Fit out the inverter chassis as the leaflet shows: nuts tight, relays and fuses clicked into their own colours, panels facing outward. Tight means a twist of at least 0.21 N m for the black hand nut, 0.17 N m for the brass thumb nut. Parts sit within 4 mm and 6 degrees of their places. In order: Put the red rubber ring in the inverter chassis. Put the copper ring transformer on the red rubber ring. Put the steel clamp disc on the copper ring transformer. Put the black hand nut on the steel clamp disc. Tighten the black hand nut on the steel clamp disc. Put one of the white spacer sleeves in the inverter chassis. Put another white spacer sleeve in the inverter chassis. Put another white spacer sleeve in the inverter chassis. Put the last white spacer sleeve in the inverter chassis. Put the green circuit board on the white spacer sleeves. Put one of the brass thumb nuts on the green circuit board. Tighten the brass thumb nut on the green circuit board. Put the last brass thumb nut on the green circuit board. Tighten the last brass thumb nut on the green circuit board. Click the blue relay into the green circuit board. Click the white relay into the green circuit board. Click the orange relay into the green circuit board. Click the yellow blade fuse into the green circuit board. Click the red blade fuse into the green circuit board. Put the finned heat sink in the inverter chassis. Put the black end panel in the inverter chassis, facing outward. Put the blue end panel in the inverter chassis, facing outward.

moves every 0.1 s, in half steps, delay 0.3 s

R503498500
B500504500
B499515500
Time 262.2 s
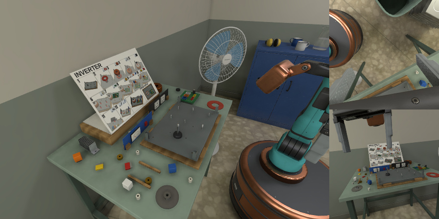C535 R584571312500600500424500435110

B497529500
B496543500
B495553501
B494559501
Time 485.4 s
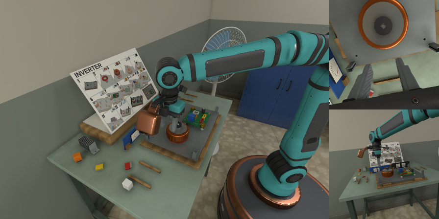C535 R498612369500600500586500449042

R397534377
R404540385
R411544395
R428548415
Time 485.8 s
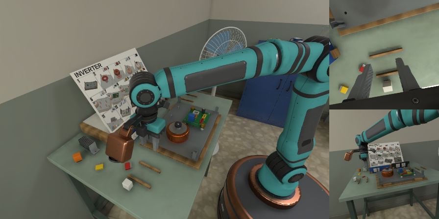C535 R481617348500600500586500448042

R447548436499502502500
R467542458
R483534477
hold
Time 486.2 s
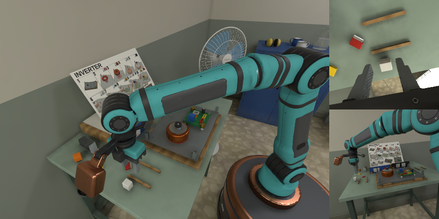C535 R467625332500600500586500448042

R500508497
hold
hold
hold
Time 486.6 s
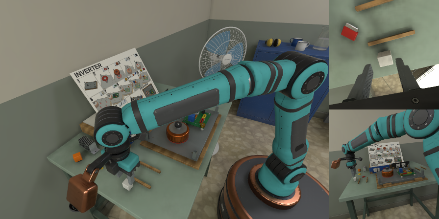C535 R465629329500600500585500448042

R504514498
R504528498
R506538500
R504534498
R504526498
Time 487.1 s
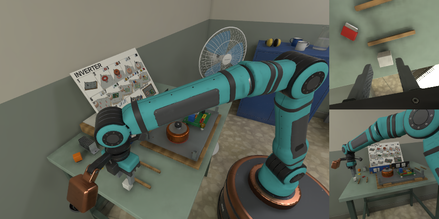C535 R465630329500600500585500448042

R503520500
R503512500
hold
R503500500
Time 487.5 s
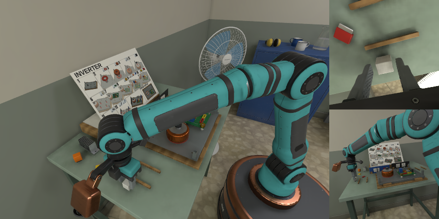C535 R466636329500600500585500448042

hold
hold
R503496500500498500472
hold
hold
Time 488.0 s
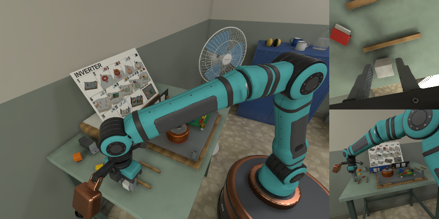C535 R466638329500600500585500448042

hold
hold
hold
R502476501
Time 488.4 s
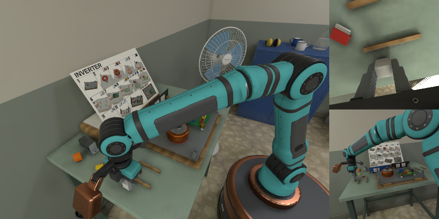C535 R466638329500600500586500449027

R506452505
R522420524
R542398547
R564394576
R582402597
R595420614
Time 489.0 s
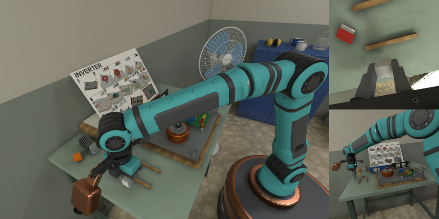C535 R467630331500600500586500449027

R601434622
R604448624
R607458627501498498500
R607468630
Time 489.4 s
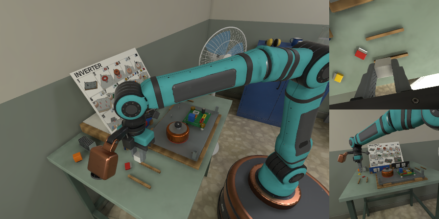C535 R480615347499600499586500449027

R609474631
R610482632
R610488632
R610496632
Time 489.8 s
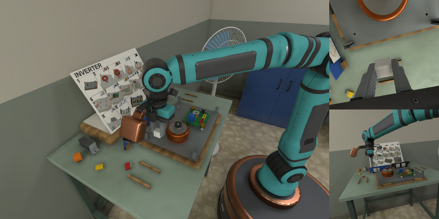C535 R497608369500600499586500449027

R609504631503498500500
R609512631
R607522630
R603534623
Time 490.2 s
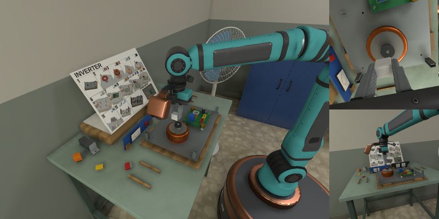C535 R515607391500600499586500450027

R593544612501498498500
R573554590
R554558565
R533552539
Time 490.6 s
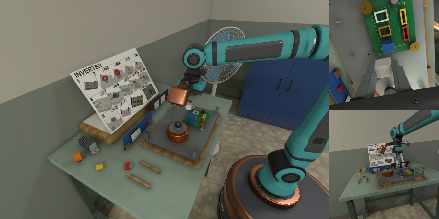C535 R532611412499600499587500450027

R519540521
R509524508
hold
hold
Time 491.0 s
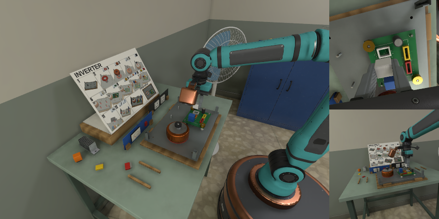C535 R540620423500600499587500451027

hold
hold
hold
hold
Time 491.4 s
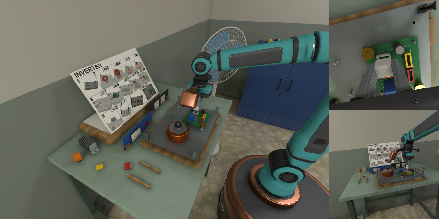C535 R540622423500600500587500451027

R501498498
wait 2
R501500498
R501502498
R501504498
R503506500
R503508500
R502510501
R500510500
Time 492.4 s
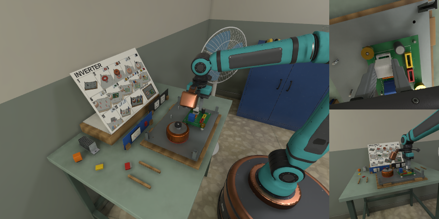C535 R540623423500600500587500451027

R501510498
R501512498
R501514498
R501516498
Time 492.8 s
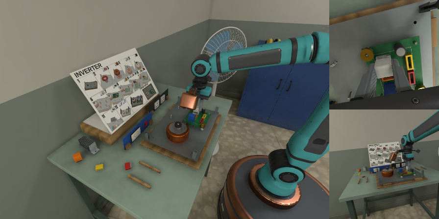C535 R540625423500600500587500451027

R501520498
R501518498
hold
hold
